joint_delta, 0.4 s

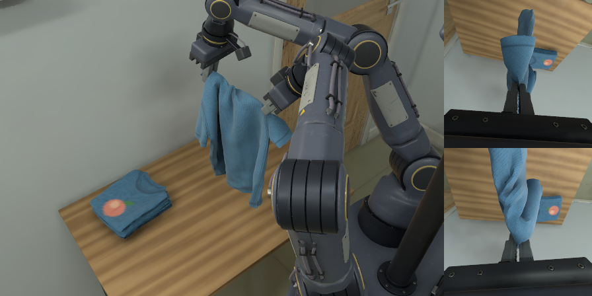R joints -38 45 2 38 -27 97 34, 546 27 522, 26 0 -97, 0 100 0, 4. L joints -41 5 20 99 -42 77 64, 358 25 520, 57 -1 -82, 1 100 0, 2. Torso joints 588. Base. Camera -76 630 1105, 50 -52 -69, -73 -68 -2

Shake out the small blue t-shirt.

R500500500500500500500501 L500500500500500500500501 B500500500
